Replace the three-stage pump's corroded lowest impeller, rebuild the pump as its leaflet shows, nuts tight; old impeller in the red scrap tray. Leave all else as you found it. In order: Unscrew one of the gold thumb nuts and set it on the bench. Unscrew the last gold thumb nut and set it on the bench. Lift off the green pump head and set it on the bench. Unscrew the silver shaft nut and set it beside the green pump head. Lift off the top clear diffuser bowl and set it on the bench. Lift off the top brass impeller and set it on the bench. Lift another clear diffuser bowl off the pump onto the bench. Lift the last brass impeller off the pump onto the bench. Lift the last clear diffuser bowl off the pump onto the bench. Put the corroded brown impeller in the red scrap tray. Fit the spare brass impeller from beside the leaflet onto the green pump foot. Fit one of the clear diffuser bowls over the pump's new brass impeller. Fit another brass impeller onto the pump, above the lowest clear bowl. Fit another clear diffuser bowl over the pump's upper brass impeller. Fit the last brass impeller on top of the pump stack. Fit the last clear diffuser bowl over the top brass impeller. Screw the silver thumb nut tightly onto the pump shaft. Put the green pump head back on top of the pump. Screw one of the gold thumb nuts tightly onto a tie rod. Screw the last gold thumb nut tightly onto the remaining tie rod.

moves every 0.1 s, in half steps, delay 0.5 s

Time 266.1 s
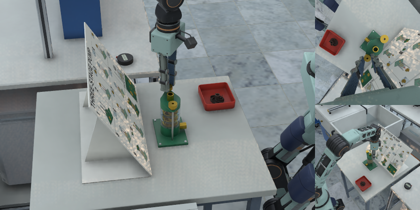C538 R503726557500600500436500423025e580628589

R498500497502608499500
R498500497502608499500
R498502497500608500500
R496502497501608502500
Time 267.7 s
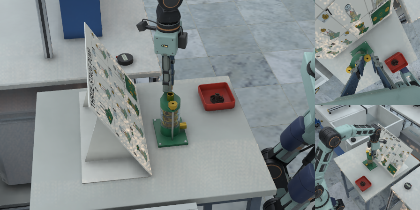C538 R503726557500600500530500595025e584626574

R497502499503544501500
R497502499500546500500
R497502499500546500500
R497502499500544500500
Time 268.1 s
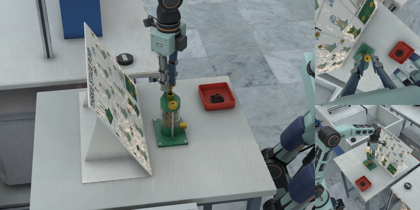C538 R503726557500600500560500580025e584626572

R497502499500544500500
R498502501502546499500
R498502501502546499500
R498502501500546500500
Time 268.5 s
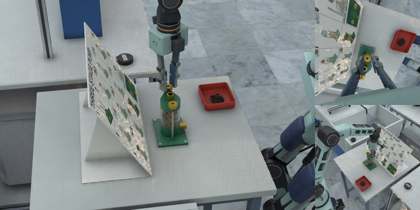C538 R503726557500600500584500555025e585626570

R498502501500544500500
R498502501502544499500
R499502498502546499500
R499502498501544502500
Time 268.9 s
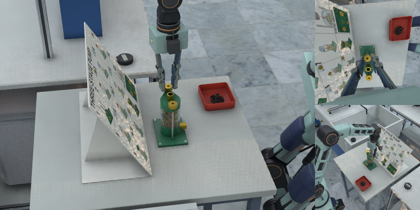C538 R503726557500600500597500524025e585627569

R500500500500500500500
hold
hold
hold
